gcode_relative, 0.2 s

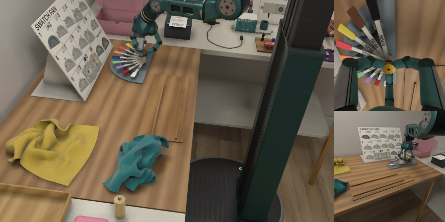R 408 -151 57, 0 0 -100, -83 56 0, 23, tips 0 -21 135, 16 9 136, -17 10 136. Base. Camera 196 1151 766, 6 -80 -60, -99 -13 7

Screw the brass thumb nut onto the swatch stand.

G91 G1 X0.0 Y-0.2 Z-0.2 A0.0 B0.0 C-2.7 S7.7
